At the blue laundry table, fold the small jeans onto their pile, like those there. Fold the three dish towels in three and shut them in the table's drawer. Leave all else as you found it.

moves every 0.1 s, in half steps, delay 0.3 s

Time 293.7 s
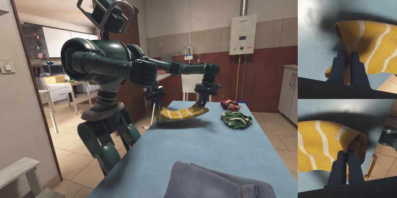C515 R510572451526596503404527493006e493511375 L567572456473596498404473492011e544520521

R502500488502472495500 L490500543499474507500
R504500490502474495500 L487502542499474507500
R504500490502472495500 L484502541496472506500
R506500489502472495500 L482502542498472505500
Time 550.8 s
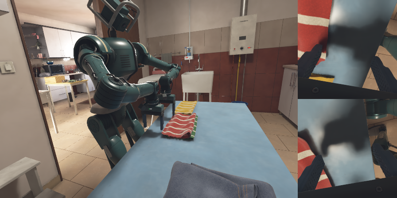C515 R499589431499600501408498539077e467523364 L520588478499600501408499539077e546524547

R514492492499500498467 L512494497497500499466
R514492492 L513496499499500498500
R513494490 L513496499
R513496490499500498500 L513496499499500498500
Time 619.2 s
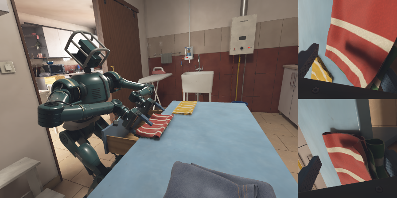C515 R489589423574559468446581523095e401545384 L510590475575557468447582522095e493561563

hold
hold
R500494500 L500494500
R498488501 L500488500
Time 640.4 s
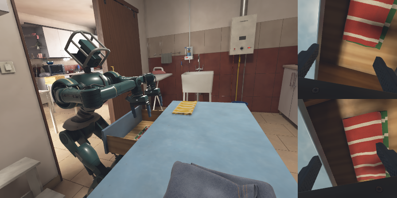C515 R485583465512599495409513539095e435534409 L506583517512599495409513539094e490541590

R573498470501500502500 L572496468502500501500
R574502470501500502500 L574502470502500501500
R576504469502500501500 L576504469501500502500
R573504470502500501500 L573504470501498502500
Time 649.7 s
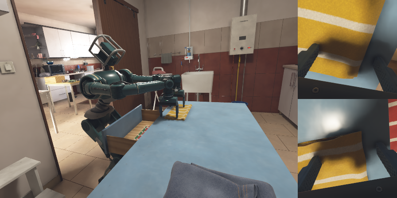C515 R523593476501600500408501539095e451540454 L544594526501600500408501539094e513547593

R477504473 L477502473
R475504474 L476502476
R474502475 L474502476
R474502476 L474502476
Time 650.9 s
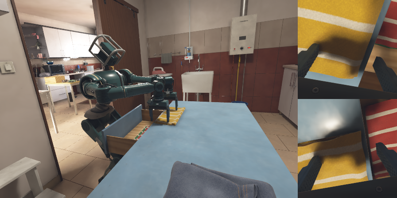C515 R507593462501600500408501539095e435541440 L528594513501600499408501539094e510548585

R471504502 L472502504
R473504506 L471502507
R475502508 L475502508
R478502504 L479502506
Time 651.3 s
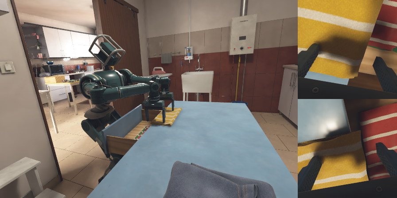C515 R501593462501600500408501539095e429541437 L521594512501600499408501539094e510549585

R484504503 L485502505
R490504503 L489502503
R494504502
hold
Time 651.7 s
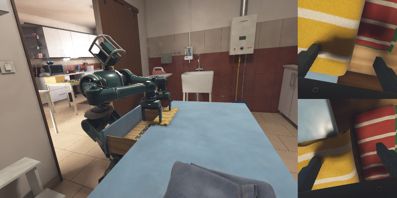C515 R496593463501600500408501539095e426541435 L517594514501600499408501539094e511550587

hold
hold
hold
hold
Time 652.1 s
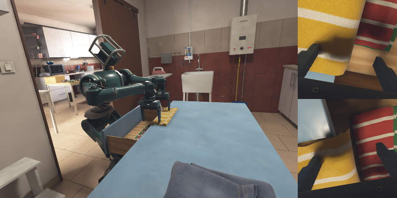C515 R495593463501600500408501539095e426541435 L516594514501600499408501539094e511551587

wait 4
R500504500500500500500 L500504500501500498500
R500504500499500496500 L500506500498500494500
R500508500497500489500 L500506500497500490500
R500508500493500485500 L502508501493500485500
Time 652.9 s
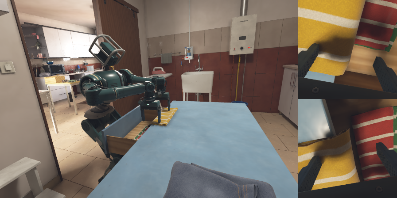C515 R495593463501600499408501539095e425541435 L516594514501600499408501539094e511551587

R500508500492500481500 L502508499492502480500
R502508499491500478500 L502508499491502478500
R504506499491500476500 L504506499491500476500
R504506499491500476500 L504508501491500476500
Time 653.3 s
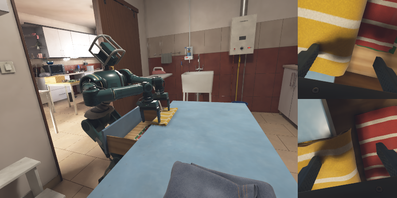C515 R495594463510599495409511539095e421542433 L516595514511599495409512539094e511551590

R504506499491500476500 L504510499489500476500
R504510499491500476500 L504510499489500476500
R504512499491500476500 L504512499491500476500
R504512499491500476500 L506512498491500476500
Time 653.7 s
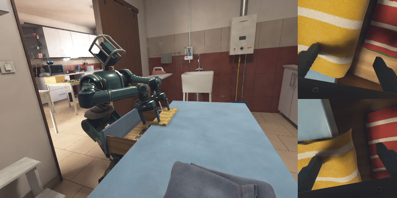C515 R496596463528595488412530538095e415543431 L516596514529595488413531537094e512553594

R506512498491500476500 L505512496490500474500
R506512498489500476500 L506512498490500474500
R505512496489500476500 L508512498491502476500
R505512496491500476500 L508510498491502476500
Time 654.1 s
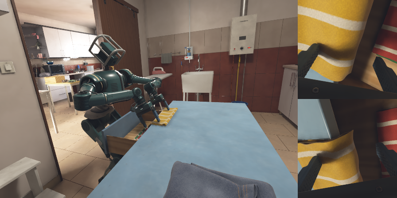C515 R497598462545587481420549534095e410546430 L517599513546587480420550534094e512555596

R508512498491500476500 L507508496491500476500
R508512498491500476500 L507504496491500476500
R507510496491500478500 L505502496491500478500
R505504496492500481500 L506502498492500480500
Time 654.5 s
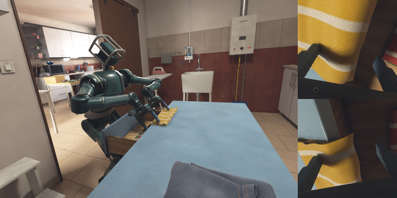C515 R498600462560576474430565530095e407550429 L519601513561575474431566529094e512557596

R504502499493500485500 L506504498493500485500
R504500499497500490500 L504506499495500489500
R502500499498500494500 L502504499
hold
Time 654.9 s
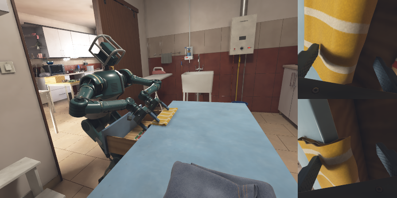C515 R499602461571563470442577525095e404554430 L520602512572562469443579524094e511559596

R500500500
hold
hold
R502496499 L502498499
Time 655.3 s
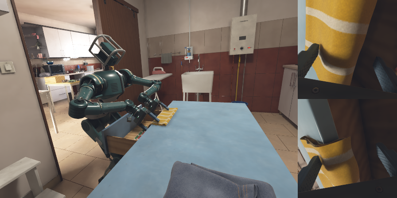C515 R500602461574560469445580524095e404554430 L520602512574559468446581523094e511560596

R504494499 L504496499
R504492499501500502500 L506494498
R506490498 L508492498499502498500
R509494495 L510494497
R511498495 L511500495
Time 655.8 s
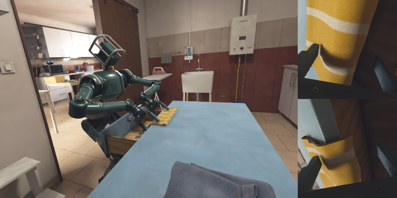C515 R500601461573560469445580524095e404554430 L521602512574559468446581523094e511559596

R513500494 L513502494
R515502495 L515502493
R515502493 L517502493
R517502493 L517502493
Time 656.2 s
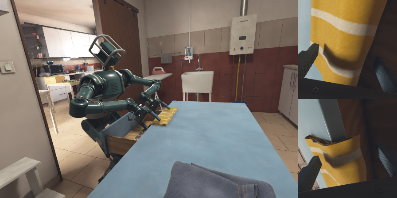C515 R502600460573561469444579524095e406553430 L523601511575558468447581523094e511559596

R517500493 L517500493
R517500493 L517498493
R515498493 L515498493
R515496493 L515498493
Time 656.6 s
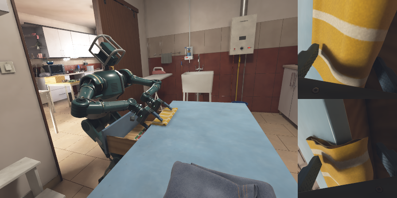C515 R506600459573561469444579524095e408554430 L527601509575558468446581523094e511558596

R515492495 L513494494
R513490496 L511490497
R508488498 L506488498
R500488500 L502486499
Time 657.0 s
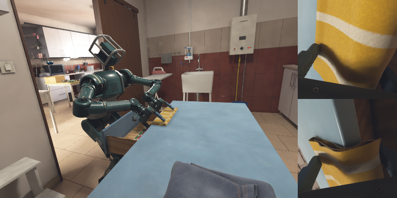C515 R509600457573561469444579524095e410554431 L530601508575558468447581523094e511558596

R494488502 L494486502
R490488503 L489486505
R490488503 L489488505
R490488503 L489488505
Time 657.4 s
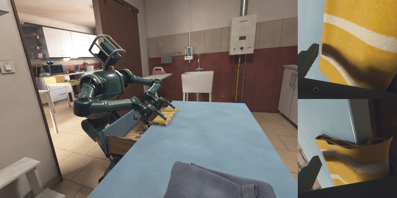C515 R510597457573561469444579524095e410553430 L531598507575558468447581523094e512557596

R490488503 L489488503
R491488505 L489488503
R491488505 L489488503
R491490505 L489488505e502488499
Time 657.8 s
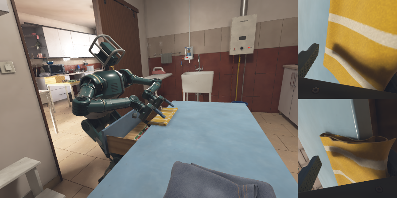C515 R508594457573561469444579524095e408552430 L529595509575558468447581523094e512556596

R489490503 L489488505
R489488503 L489488503
R490490503 L490490503
R493492504 L492490502
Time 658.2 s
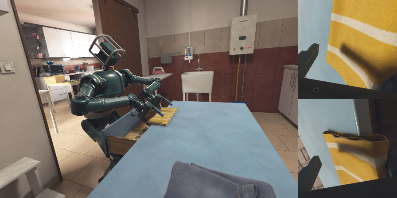C515 R506592459573561469444579524095e407551429 L526593510575558468447581523094e512554596

R495492504 L494492502
R496494501 L497494503
hold
L500500500
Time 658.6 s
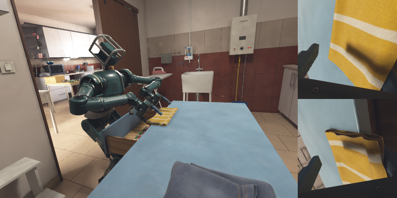C515 R504590459573561469444579524095e406550429 L524590510575558467447581523094e512553596

hold
hold
R500492500 L498494501
R498486501 L498486501
R498482501 L498480501
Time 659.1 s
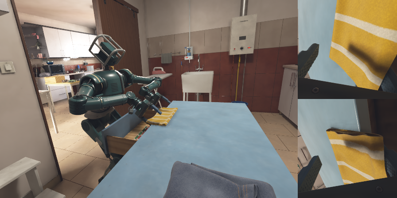C515 R504589459573561469444579524095e406550429 L524590511575558468447581523094e512553596

R498480501 L498480501
R498480501 L498482501
R500484500 L498484501
R500492500
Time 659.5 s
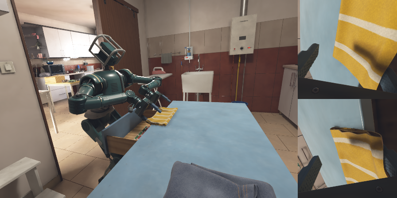C515 R503586460573561469444579524095e405548429 L523586511575558468447581523094e513551596

hold
hold
R496506501500500500460 L496506501501500502460
R492512502500500500460 L492512502501500502460
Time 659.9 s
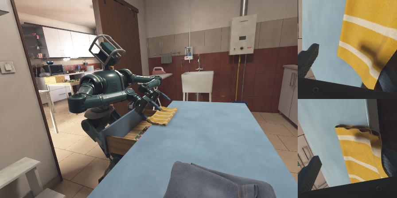C515 R503583460573561469444579524095e405547429 L523584511575558468447581523094e513550596

R491514505500500500460e498496499 L490514503500500500460
R491514505e498496499 L491514505500500500460
R490512503e494506500 L491512505500500500460
R490514503e494508500 L491512505500500500460
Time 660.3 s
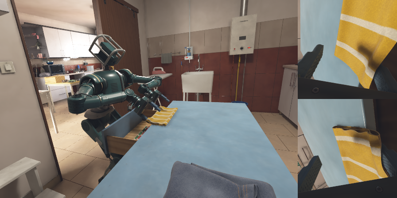C515 R502586460573561469444579524095e405548429 L522586511574559468446581523071e513551596

R491514505500500500460 L490514503500500500460
R491514505500500500460 L490514503500500500460
R490514503500500500460 L490514503500500500465
R490514503500500500460 L491514505
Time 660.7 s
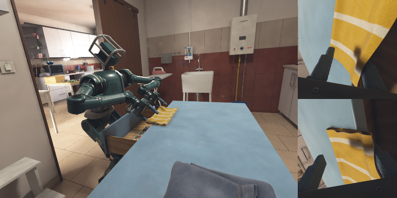C515 R500588461573561469444579524069e404549429 L520589512574559468446581523035e512553596

R491512505500500500460 L491514505
R491512505501500502460 L493512504
R494508502500500500467 L494508502
hold
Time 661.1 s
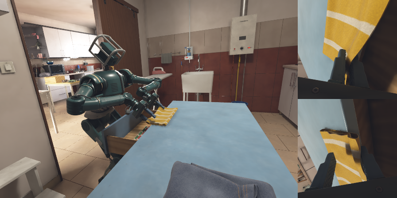C515 R498591462573561469444579524033e403550429 L518592513574559468446581523003e512555596

hold
hold
L498506501502500501500
hold
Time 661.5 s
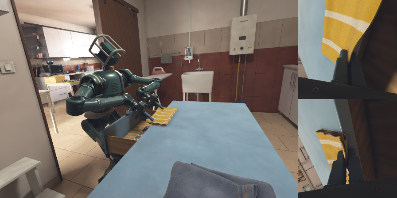C515 R497592462574560469445580524003e402550429 L517592513575558468447582522003e512555596

hold
R498500501501500504500 L500500500
R498494501 L500494500501500504500
R500484500 L500486500502500506500
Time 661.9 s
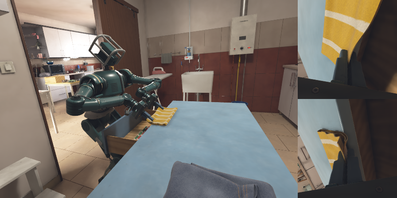C515 R497592462574560469445580524003e402550429 L517592513575558468447582523003e512555596

R499476498501500502500 L500476500502500506500
R499470498501500502500 L500470500504500505500e503478497
R500466500501500504500 L500468500504500505500e503476495
R498468501 L499468498502500506500e504476499
